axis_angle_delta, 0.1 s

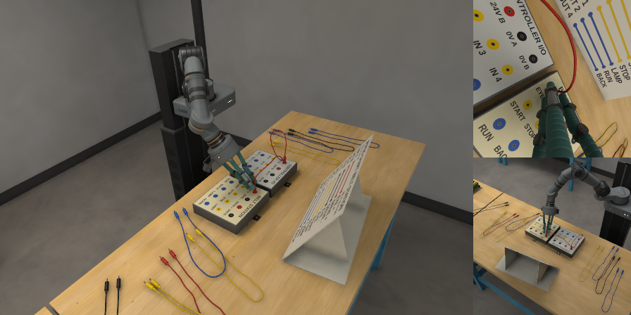R 591 -338 81, 54 19 -82, 77 30 57, 24. Base. Camera 1135 -1095 832, -52 65 -56, 80 59 -5

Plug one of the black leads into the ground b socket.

position: -0.8 -0.3 2.1; rotation: 0.23 0.72 -0.65 0.3
base: 0.0 0.0 0.0
